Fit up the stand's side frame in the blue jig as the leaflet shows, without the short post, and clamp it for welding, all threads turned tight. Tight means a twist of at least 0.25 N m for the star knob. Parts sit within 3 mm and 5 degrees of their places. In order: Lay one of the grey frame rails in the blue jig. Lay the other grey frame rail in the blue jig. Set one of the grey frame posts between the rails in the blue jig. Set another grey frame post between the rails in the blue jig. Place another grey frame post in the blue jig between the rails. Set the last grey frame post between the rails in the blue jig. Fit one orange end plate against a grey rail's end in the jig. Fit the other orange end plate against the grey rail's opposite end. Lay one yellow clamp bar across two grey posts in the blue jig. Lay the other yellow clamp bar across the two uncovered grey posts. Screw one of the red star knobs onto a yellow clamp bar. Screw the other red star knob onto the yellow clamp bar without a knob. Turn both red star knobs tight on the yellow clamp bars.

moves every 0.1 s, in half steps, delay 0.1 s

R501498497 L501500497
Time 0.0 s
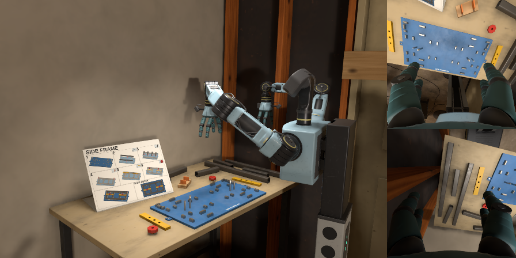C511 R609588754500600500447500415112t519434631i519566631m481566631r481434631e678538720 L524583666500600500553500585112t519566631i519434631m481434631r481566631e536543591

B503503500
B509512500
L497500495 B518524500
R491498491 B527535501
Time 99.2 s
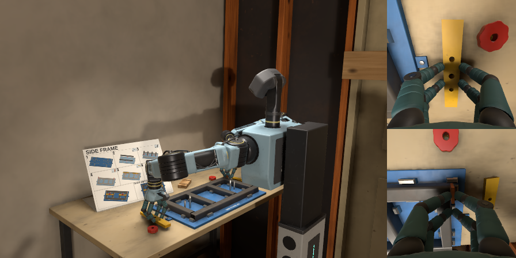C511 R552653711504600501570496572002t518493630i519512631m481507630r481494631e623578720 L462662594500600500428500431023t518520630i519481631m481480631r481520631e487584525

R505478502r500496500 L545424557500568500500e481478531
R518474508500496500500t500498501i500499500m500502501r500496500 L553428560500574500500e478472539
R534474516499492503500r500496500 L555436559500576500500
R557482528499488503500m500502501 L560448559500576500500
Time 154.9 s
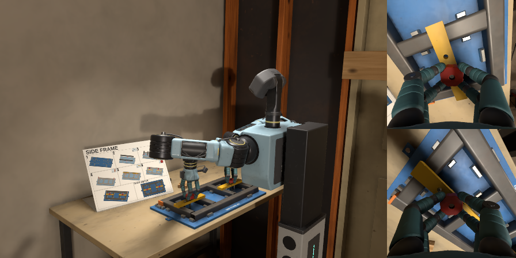C511 R552649680500600499506499400021t519482629i519519630m481517630r481482630e616578719 L499650625500600500546500411021t519519630i519482630m481483630r481518630e475575555

Rt500499500i500501500m500501500r500499500 Li501536478m501531482r501466480
R502500499500488500500t500497500i500502500m500502500r500497500
R502500499501460502500t500495500i500504500m500504500r500496500e497494499
R504500498499426503500 Li501536478m501531482r501466480
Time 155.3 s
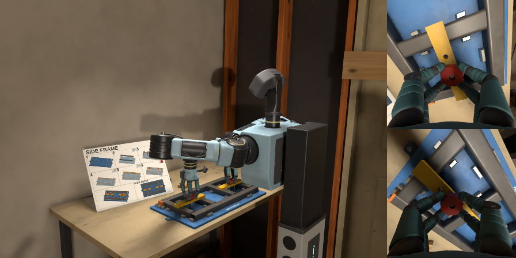C511 R552649680500600499510499400025t520480629i519521631m481520630r481480630e616578719 L499650625500600500546500411021t519519630i519482630m481483630r481518630e475575555

R504500498499400503500 Li501536478m501531482r501466480
R504498500500390500500r500499500 Li501536478m501531482r501466480
R502498499501386502500t500501500 Li501536478m501531482r501466480
R502498499501384502500t499500500i500501500m500502500r500498500e497494499 Li501536478m501531482r501466480
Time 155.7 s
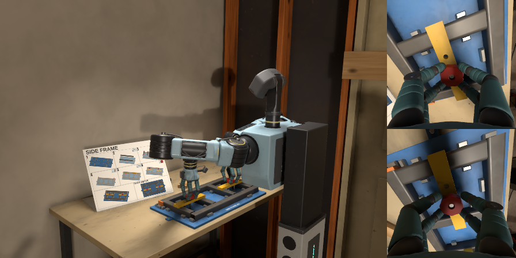C511 R552649680500600498551499414031t520476629i519524630m481522630r481477630e616578719 L499650625500600500546500411021t519519630i519482630m481483630r481518630e475575555

R502500499499384503500 Li501536478m501531482r501466480
R502500499501382502500 Li501536478m501531482r501466480
R502500499501384502500t500498501i500501500m500502500r500498500 Li501536478m502531482r501466480
R502498499501384502500m500502501r500498501 Li501536478m502531482r502466480
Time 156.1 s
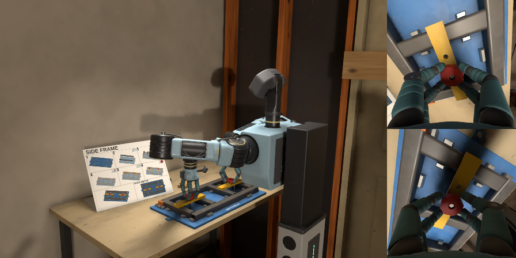C511 R552649680500600499597500478032t519477629i519525630m481524630r481476630e616577719 L499650625500600500546500411021t519519630i519482630m481483630r481518630e475575555

R502498499499384503500t500498502i500501501e503496501 Lt499480492i502536478m502531483r502466480
R502498499499382503500t500503501i500496501m500496501r500504501 Li502536478m502531483r502466480
R502500499499382503500 Li502536478m502531483r502466480
R502500499501390502500t500505500i500495500m500495500r500505500 Li502536478m502531483r502466480
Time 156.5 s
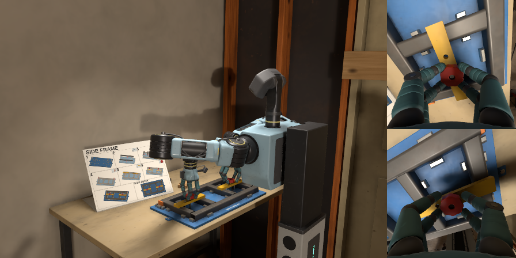C511 R552649680500600498588501548034t519475631i519525631m481526631r481474631e616577719 L499650625500600500546500411021t520519630i519482630m481483630r481518630e475575555

R502498499501424502500t500505500i500494500r500506500 Li502536478m502531483r502466480
R502498499500462500500t500505500i500499500m500500499r500501500 Li502536478m502531483r502466480
Rt500504499i500493498m500493498r500507498 Li502536478m502531483r502466480
Rt499512495i500479492m500479492r500521492 Li502536478m502531483r502466480
